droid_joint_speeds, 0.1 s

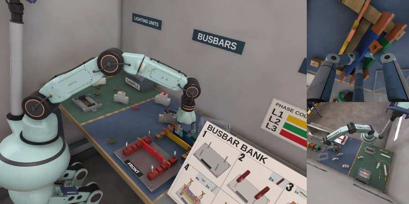R joints 44 41 61 8 71 -48, 440 -435 35, 0 -1 -100, 100 2 0, 12, tips 0 -4 143, 15 12 147, -15 12 147. Torso joints 152. Base. Camera -229 -891 654, 61 62 -50, 74 -66 9

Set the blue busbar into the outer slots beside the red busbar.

[0.03, -0.10, -0.19, -0.01, 0.29, 0.06, 1.00, 0.000, 0.000, 0.000, 0.000, 0.000, 0.000, 0.000, 0.000, 0.000, 0.000, 0.000, 0.000, 0.00]
